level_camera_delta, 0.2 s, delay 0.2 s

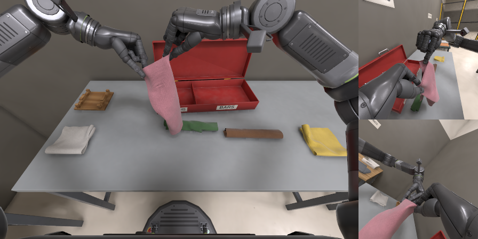R -29 159 352, -59 79 17, -78 -61 9, 0, tips 10 39 126, 17 50 125, 7 45 63, -10 43 56, -22 42 51. L -100 206 350, 47 79 -39, -77 16 -62, 0, tips 15 -38 126, 17 -52 126, 6 -45 63, -10 -43 56, -22 -42 51. Base. Head 0 49. Camera 1397, 0 77 64, 100 0 0

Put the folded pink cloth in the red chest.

R503500506497524499501t507527490i505478489m500500500r500500500l501499501 L491490503519485501500t502474490i503524490m500500501r500501500l500500501 B500500500
